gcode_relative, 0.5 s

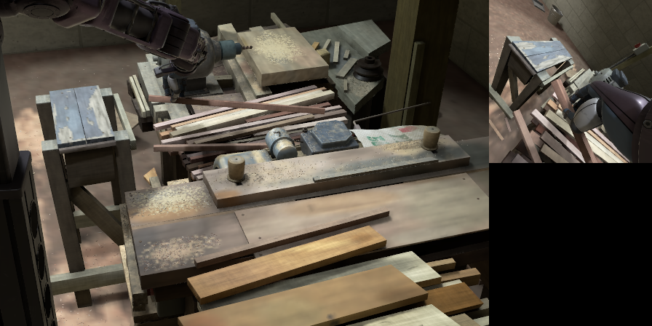R 573 -367 679, 0 -8 -100, 93 36 -3, 6, tips 18 40 98, 19 63 107, 2 56 108, -12 52 104, -24 63 92. Camera -1029 -339 1506, 84 -11 -53, -12 -99 2

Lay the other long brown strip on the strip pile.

G91 G1 X0.1 Y0.2 Z-45.5 A0.0 B0.0 C0.0 S0.0
